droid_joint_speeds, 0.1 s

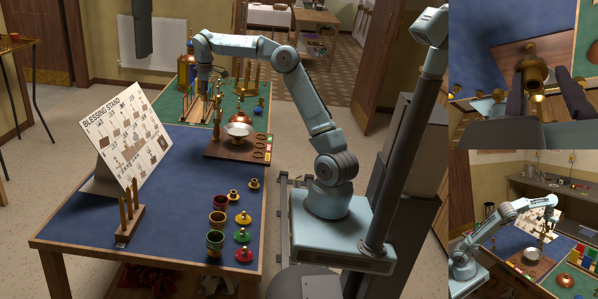R joints 49 40 41 61 -58 105 -45, 577 -291 242, 0 0 -100, -3 -100 0, 39. Torso joints 414. Base. Camera 331 1065 731, 9 -87 -48, -99 -14 6

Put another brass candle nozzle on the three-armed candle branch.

[-0.02, -0.02, -0.02, -0.05, -0.01, 0.08, -0.05, 0.46, 0.001, 0.000, 0.000, 0.00]
